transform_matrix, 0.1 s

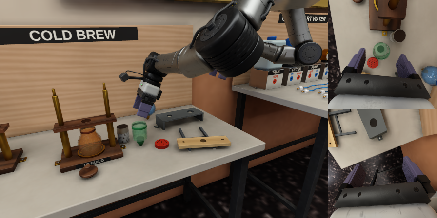R 253 -77 215, 26 22 -94, 62 -79 -1, 94. L 442 341 149, 31 30 -90, 68 -74 -1, 78. Camera 68 888 386, 43 -84 -34, -90 -44 -3
right matrix: 0.742 0.617 0.262 0.253 0.576 -0.787 0.221 -0.077 0.343 -0.013 -0.939 0.215; gripper: 0.094
left matrix: 0.669 0.676 0.308 0.442 0.608 -0.736 0.296 0.341 0.427 -0.011 -0.904 0.149; gripper: 0.078

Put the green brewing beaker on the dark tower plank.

right matrix: 0.743 0.616 0.263 0.253 0.575 -0.788 0.220 -0.077 0.342 -0.012 -0.939 0.215
left matrix: 0.703 0.663 0.257 0.437 0.620 -0.749 0.235 0.338 0.348 -0.006 -0.937 0.133
